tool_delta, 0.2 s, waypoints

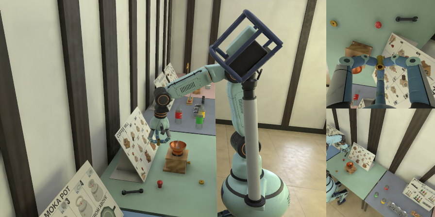R -7 622 1143, -5 99 10, -94 -8 33, 13, tips 0 -16 132, 12 7 132, -11 6 132. Base. Camera 855, 1 36 93, 100 -3 0

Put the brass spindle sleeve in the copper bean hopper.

R452475500502501502487t500505497i492495494m506496496 B500500500
